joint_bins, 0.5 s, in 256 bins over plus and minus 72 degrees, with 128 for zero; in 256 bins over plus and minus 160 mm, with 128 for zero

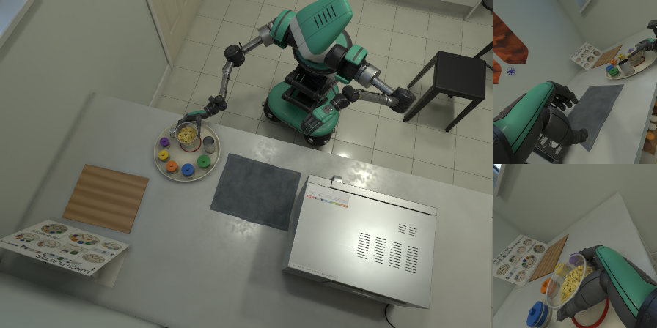R joints 90 34 -59 71 -5 -53 157, 881 -278 83, 94 28 -20, 27 -96 -5, 96, tips 14 -13 123, 21 106 124, 4 103 126, -13 101 122, -28 101 104. L joints 140 77 -81 121 83 -56 30, 590 214 237, 43 -18 -88, -82 32 -47, 52, tips 15 -13 124, 21 -80 125, 4 -81 126, -13 -81 121, -27 -83 109. Torso joints 51. Base. Camera 1306 390 1522, -29 -21 -93, -58 81 0

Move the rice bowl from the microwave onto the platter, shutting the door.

127 127 129 127 127 129 128 232 128 128 128 128 128 128 128 128 128 128 128 128 128 128 128 128 128 128 128 128 128 128 140 128 128 128 128 128 128 128 128 128 128 128 128 128 128 128 128 128 128 128
